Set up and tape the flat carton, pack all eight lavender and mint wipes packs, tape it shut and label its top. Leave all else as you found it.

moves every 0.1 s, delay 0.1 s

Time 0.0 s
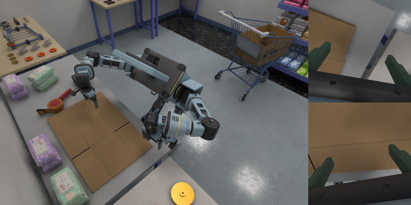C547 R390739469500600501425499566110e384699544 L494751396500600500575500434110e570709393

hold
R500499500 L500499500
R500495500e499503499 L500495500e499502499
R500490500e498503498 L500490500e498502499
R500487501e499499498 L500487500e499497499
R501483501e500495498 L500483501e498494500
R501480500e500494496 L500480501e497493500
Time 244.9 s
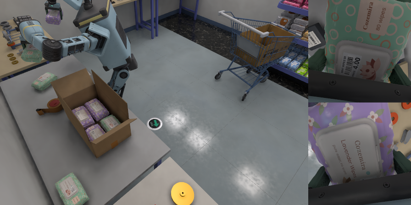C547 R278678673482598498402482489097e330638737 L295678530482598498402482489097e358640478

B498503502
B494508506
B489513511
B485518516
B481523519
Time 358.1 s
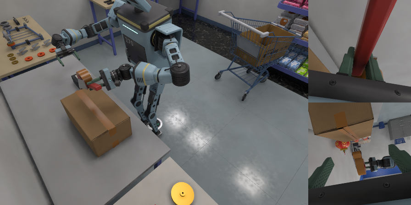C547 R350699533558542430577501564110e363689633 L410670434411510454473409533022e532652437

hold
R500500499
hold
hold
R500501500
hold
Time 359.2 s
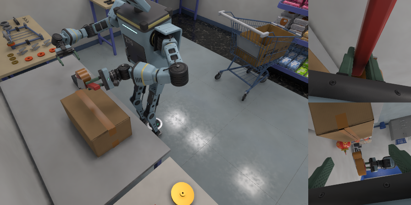C547 R346700539556542429579500562110e363689639 L403670438410510457475409533022e525652438

L499499502 B503478469
B503474464
B503471459
B503468456
B503466452
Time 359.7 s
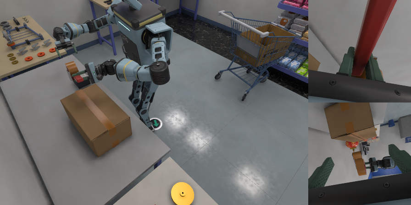C547 R334700566546542422586500551110e363689665 L378670458405510469479409536022e495652443

B502465451
B503464449
B503463449
B503463449
B503465450
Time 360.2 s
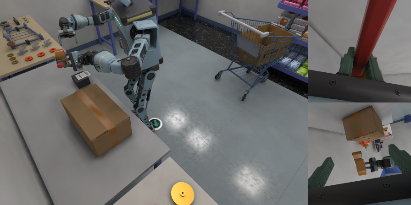C547 R322700613529542414595500532110e371689701 L342670498401510490487409540022e457652458

B503466452
B503468455
B503471459
L501499500 B502474464
B502478469
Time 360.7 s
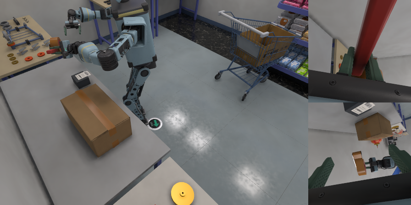C547 R320700648515542411599500517110e383689729 L322670532401510505493409542022e427652475

B502482475
B502487481
B501491488
B500496494
R501499499
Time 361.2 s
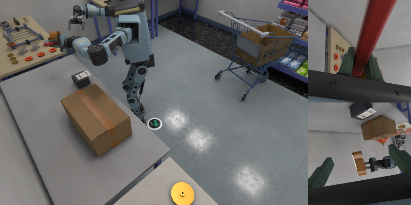C547 R321700665509542410600500510110e388689739 L314670549401510512496409542022e416652483

hold
hold
hold
hold
hold
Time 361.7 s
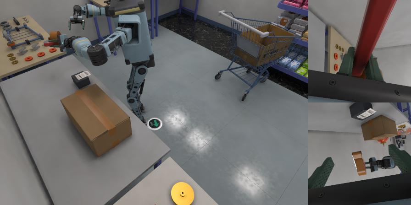C547 R321700665509542410600500510110e388689739 L315670549401510513497409542022e417652483

hold
L499511494513496494500
L497523489525491487500
L496528487528489484500
L497527487528489484500
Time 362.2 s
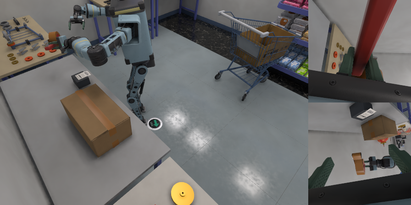C547 R321700665508542410600500510110e388689739 L314677546402520507482404519022e416654483

L497527487528489485500
L497527487528487486500
L498527488527485486500e496502502
L498526488526484487500e494501503
L498526488525483488500
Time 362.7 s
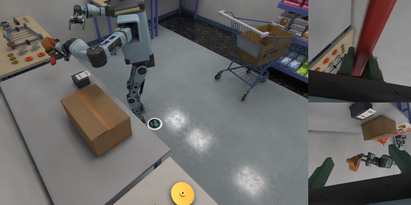C547 R321700665508542410600501510110e388689739 L312694538412547499458420458022e414656484

L498527488525481487500
L498525488524480488500
L498525488523479489500
L499526487521478490500
L499525487520477490500
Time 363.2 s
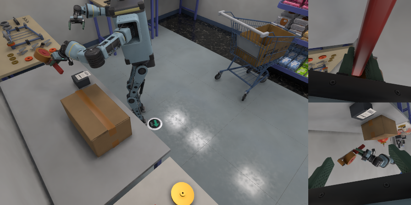C547 R321700665508542410600501510110e388689739 L311709531428569492470459414022e409660487

L499525487519475491500
L499525488518474491500
L499525488516474492500e487507510
L498525488514473492500
L499524488513472492500
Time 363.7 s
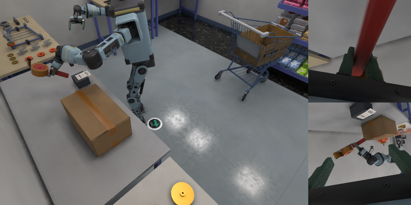C547 R321699665508542410600501510110e388689739 L310724524449585486514492401022e403665492

L500525487512471492500
L499524487510470493500
L499524488508470494500
L499524488506470494500
L499524488505470494500e481509520
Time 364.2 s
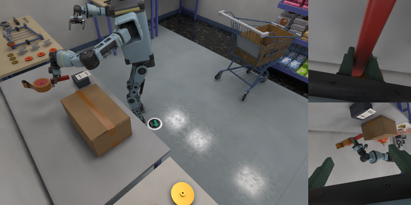C547 R321700665508542410600500510110e388689739 L310737518470594481561504421022e395672501

L499527489504472494500
L499530490503476495500
L500539494501484497500
L500546497500492499500
L500546499499497500500
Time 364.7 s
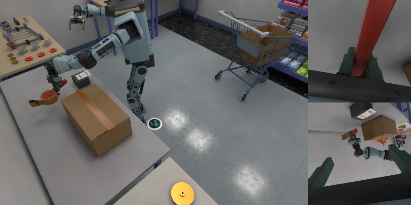C547 R321700665508542410600500510110e388689739 L309759513489597480590501456022e388681514

L499539499
L499530500
L500523500497500500526
L499512500
L500505500
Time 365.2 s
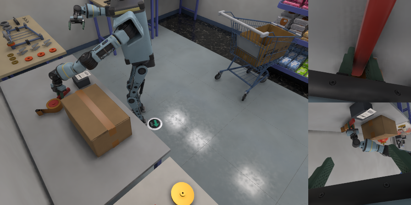C547 R321699665508542410600501510110e388689739 L309774513490597479590500457034e385689525

hold
hold
hold
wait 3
L500499499
hold
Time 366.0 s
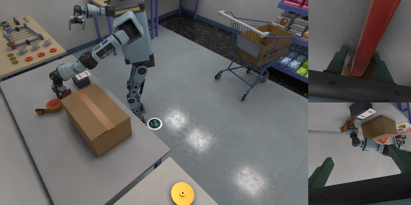C547 R321700665508542410600500510110e388689739 L309775512490597478590499457048e385689525

L499499500
hold
hold
R505506477504502512500 L502480504e505487478
R509511453508504524500 L505460509e509477464
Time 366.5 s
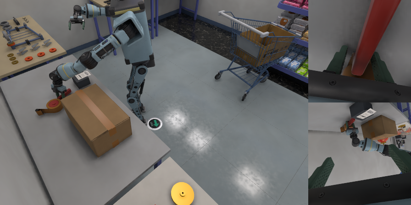C547 R321700664507543410600503509110e389690740 L309774513490597478590499457048e385687521

R513513441510505530500 L506445509e510472465
R513512439512505532500e499501497 L505438509501500500511e509470472
R513512444512503529500e490494494 L505441509503500500500
R511509452512502525500e485498487 L505450509505499500500
R511510456512502522500 L506459509507497500532
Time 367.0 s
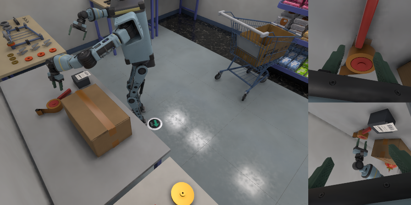C547 R328707632471557423583555510110e387691736 L312742518489598481590502457059e390673506

R511509455513502522500 L508466511514495500500
R510508453515502522500 L511473513521493500500
R511509451517503522500 L514477515526491500521
R512510446520503524500e480518434 L516475518531490499500
R511508450520502523500e483511435 L517473519534489498505
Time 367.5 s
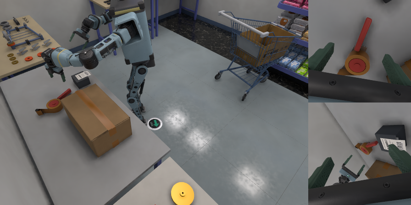C547 R333712608447559439558578525110e377702710 L318728525489598514595515472108e399671496

R506503471512502514500e491504460 L518472519536489496500
R502501492 L518471520536490494500
L518469520536491492500
L519469519535493491500
L519468517536493490500e518509493
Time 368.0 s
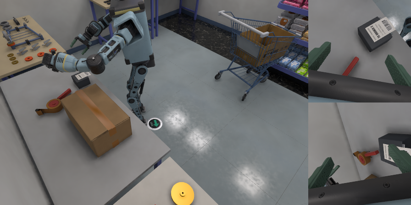C547 R336714597436557449545582536110e374703699 L328711536490570570599513501110e411675489

L516472514531495490500e515508494
L508484507518497494500e508506498
L502496503
hold
hold
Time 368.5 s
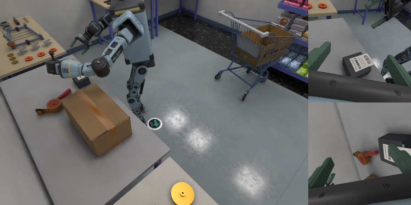C547 R336713597436557449545582536110e374703699 L333701540491542590599500510110e415677488

hold
hold
R500498500 L501501500
hold
hold
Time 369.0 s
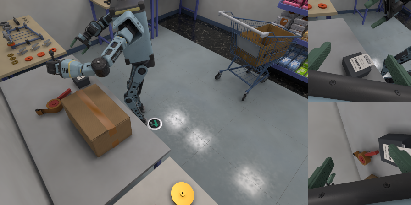C547 R336713597436557449545582536110e374703699 L333702541491542590599500510110e415677488

hold
B499501500
B493506500
R501500499 B483513499
L503500499 B472520498
B464527498
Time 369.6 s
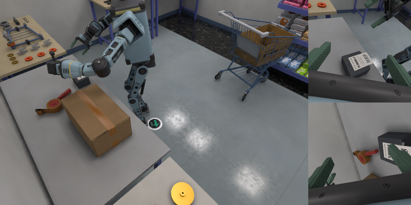C547 R340714595436558449545582535110e382703695 L337702538491543590600499510110e422677484

B460531498
B459531498
B462529497
B467525498
B475519498
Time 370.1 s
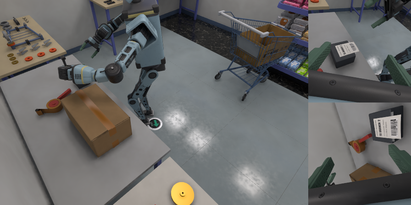C547 R364713581435557450545582535110e405703682 L361702524492542590600500509110e444677470

B485511499
R497501502
hold
hold
hold
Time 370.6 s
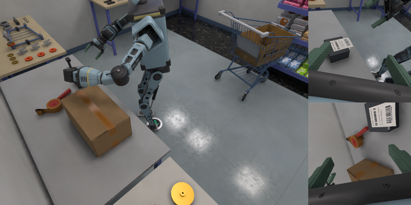C547 R369713578435557450545582535110e409703680 L366702522492542590600500509110e447677468

hold
hold
hold
hold
hold
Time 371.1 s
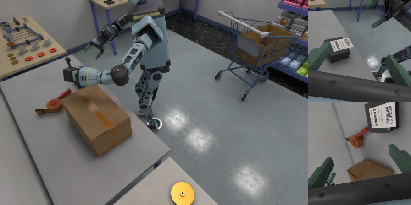C547 R369713578435557450545582535110e409703680 L366702521492542590600500509110e447677468

hold
R499525501500500500495
R498551502e518519507
R498562502500500500495e520521506
R498555502e518518504
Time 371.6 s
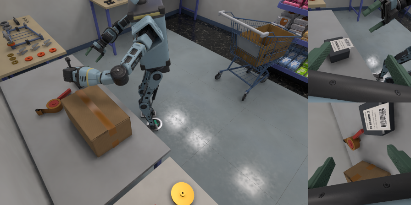C547 R369727578435557450546582535100e415709681 L366702521492542590600500509110e447677468

R500535502500500500495e511511502
hold
R500500500500500500495
hold
R500500500500500500495
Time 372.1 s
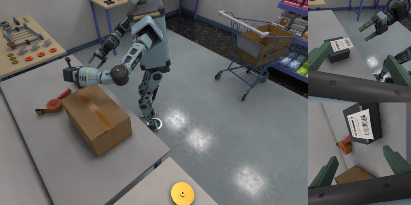C547 R368739579435557450545582535090e418712682 L366702521492542590600500509110e447677467

hold
R500500500500500500495
hold
R500500500500500500495
hold
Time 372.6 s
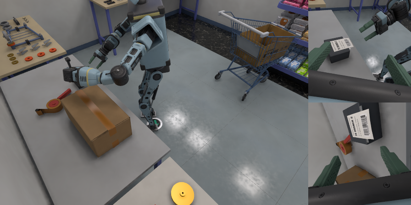C547 R368739579435557450545582535075e418712682 L366702521492542590600500509110e447677467

R500500500500500500495
hold
R500500500500500500495
hold
R500500500500500500495
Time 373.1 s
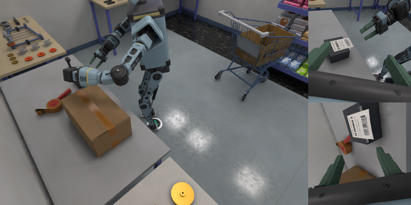C547 R368739579435557450545582535065e418712682 L366702521492542590600500509110e447677467

hold
R500500500500500500495
hold
R500500500500500500495
hold
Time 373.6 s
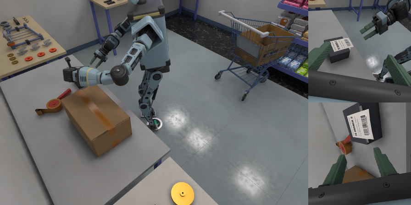C547 R368739579435557450545582535050e418712682 L366702521492542590600500509110e447677467

R500500500500500500496
R496506502498500502500
R487520507494499508500
R481531511491499512500
R480533511490498513500e537526504
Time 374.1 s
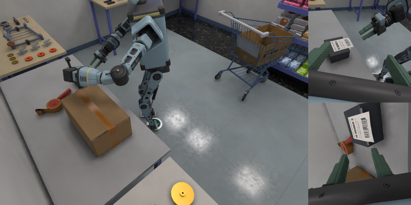C547 R365745580431549446539587530046e424716685 L366702521492542590600500509110e447677467

R482528507492498511500e538527493
R483520498495499507500e527521483
R482512490497499504497e513513476
R482508487498500502497e502506476
R486505489498500501500
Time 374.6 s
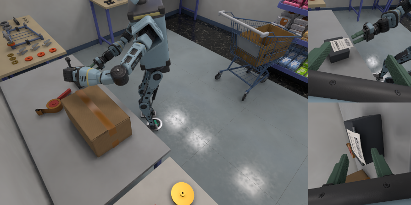C547 R354756580427532440525595521043e435726676 L366702521492542590600500509110e447677467

R493503494
hold
hold
R501500500500500500460
R500500500500500500460
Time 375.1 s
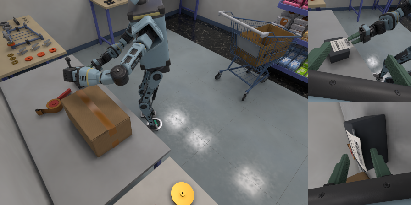C547 R351757578427531440524595520036e435726673 L366702521492542590600500509110e447677467

R500500500500500500471
hold
hold
hold
hold
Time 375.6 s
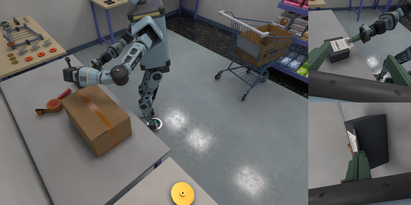C547 R351757577427531439524595519000e435726673 L366702521492542590600500509110e447677467

R501501500501500500500
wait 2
R496495497
R492488493
R485479488
R479477483
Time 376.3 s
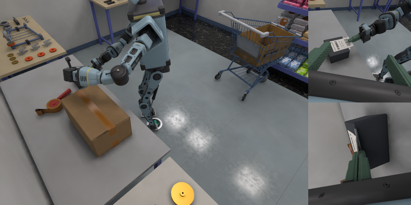C547 R349752576427531439524595519000e431723673 L367702522492542590600500509110e447677468

R479479483
R481476485e478485488
R482475486e478483488
R482473485e479483487
R482475485e480482487
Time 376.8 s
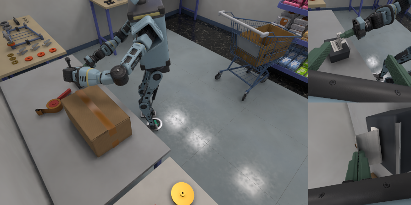C547 R338740567427532440525595520000e419715665 L366702521492542590600500509110e447677467

R483472486e481482489
R489466491e482481496
R496459498e482481506
R507457509500496500500e483480524
R518461521500492500500e486478543
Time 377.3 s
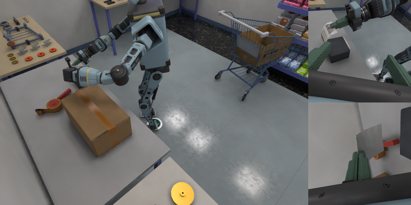C547 R334722563427531439524595520000e409705667 L366702521492542590600500509110e447677468

R530465536500487500500
R539470546501482500500
R543473550501480499500
R544473549500481499500e508448572
R540475545499482500500e512445562
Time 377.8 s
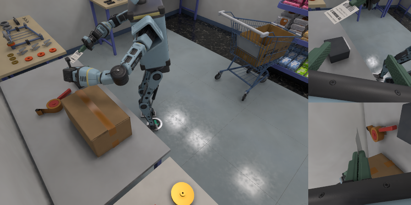C547 R355703588450533420517595528000e409685704 L366702522492542590600500509110e447677468

R535479539499484500500e514444550
R531482534499486500500e514444538
R523485526500489500500e511449526
R517489519500492500500e507453515
R515491516499493500500
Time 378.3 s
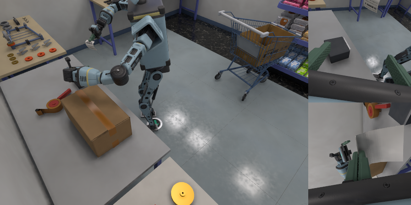C547 R369695603468532411510595530000e415658723 L366702521492542590600500509110e447677467

R514490516499494500500
R514490517500494500500e507452501
R513492516500494500500
R508496509500496500500
hold
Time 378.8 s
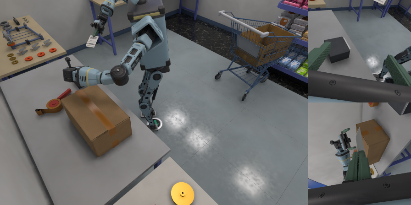C547 R377690612478531407507595530000e419637725 L366702521492542590600500509110e447677468

R500501500
R500500500
hold
B502500505
B506501514
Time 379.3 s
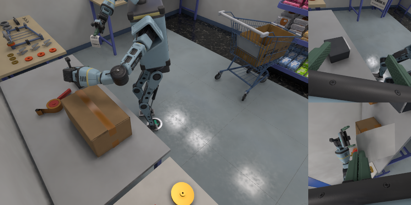C547 R377690612478531407507595530000e418637724 L366702521492542590600500509110e448677467

B511502525
B515503535
B518503544
B521504552
B525505560
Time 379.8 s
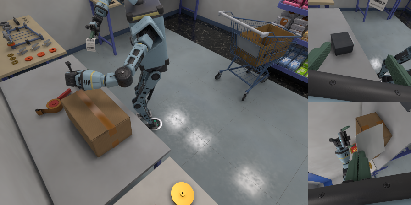C547 R369690597490531405503595531000e393637711 L370702505481542588598500521110e459677461

B527506566
B529506571
B531507575
B532507577
B532507579
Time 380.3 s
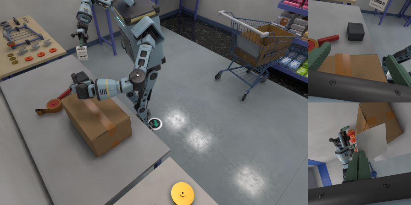C547 R358690558518531407494595530000e351637677 L386702470456542579587500549110e482677454

B532507579
B532507578
B531507575
B529507570
B526506564
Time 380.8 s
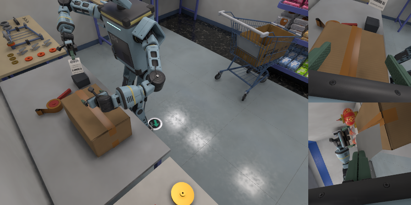C547 R360690517545531416486595527000e318637630 L411702442435542563569500572110e508677454

B524505558
B521504551
B517503543
B513502533
B510502523
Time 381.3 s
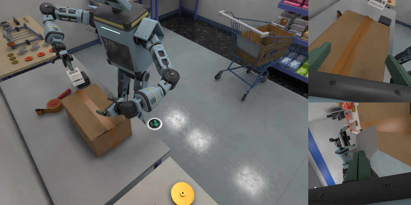C547 R367690493559531426481595524000e305637596 L431702428424542550555500584110e524677458

B506501513
hold
hold
hold
hold
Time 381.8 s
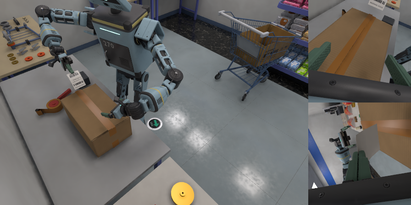C547 R368690490561531427480595524000e304637592 L434702427423542548553500585110e526677459

hold
R513502495
R526504490
R532506489500499500500
R532506489500499500500
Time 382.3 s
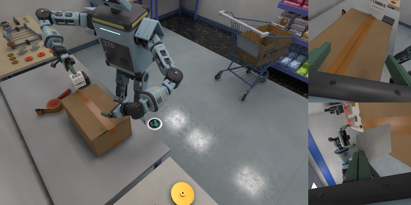C547 R375691488561531427480595524000e303648587 L434702427423542548553500585110e526677459

R532506489
R532506489e508544480
R536506487e512540473
R539509486500499500500e516540471
R527519491e515535481
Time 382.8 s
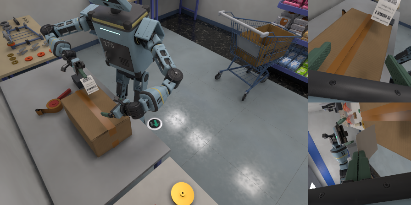C547 R394695481562531428480595523000e308673574 L434702427423542548553500585110e526677459

R511525497e510526496
R500530503e505520506
R495529507e502515511
R490525511
R487522514
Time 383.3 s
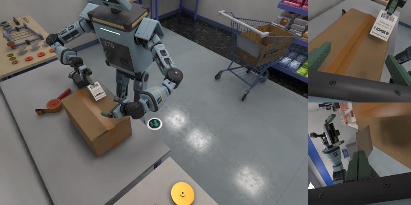C547 R397710482562531428479595523000e311683577 L434702427423542548553500585110e526677459

R488520514
R489521513
R490520511
R492519509
R494518507
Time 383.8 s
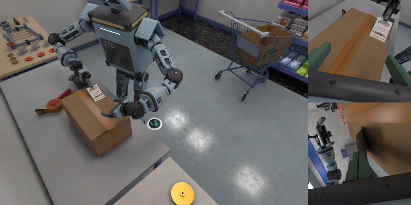C547 R392720488562531428480595523000e310685586 L434702427423542548553500585110e526677459

R496516505500500500510
R498508502500500500508
R499500501500500500509
R499496501
R498496502
